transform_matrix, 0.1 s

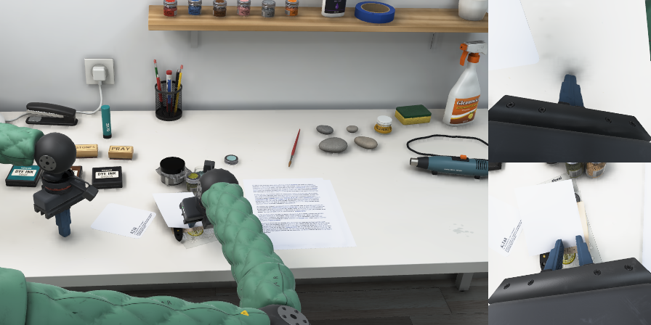R 887 18 770, 28 51 -82, 87 -49 0, 25. L 657 223 766, 0 0 -100, -100 -2 0, 0. Camera -75 -838 1754, 67 51 -54, 63 -78 5
right matrix: 0.399 0.874 0.278 0.887 0.712 -0.487 0.506 0.018 0.577 -0.004 -0.816 0.770; gripper: 0.025
left matrix: 0.019 -1.000 0.002 0.657 -1.000 -0.019 0.000 0.223 0.000 -0.002 -1.000 0.766; gripper: 0.000

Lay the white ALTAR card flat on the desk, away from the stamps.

right matrix: 0.399 0.874 0.277 0.887 0.713 -0.486 0.505 0.018 0.576 -0.004 -0.817 0.768
left matrix: 0.020 -1.000 0.002 0.678 -1.000 -0.020 0.001 0.213 -0.001 -0.002 -1.000 0.777
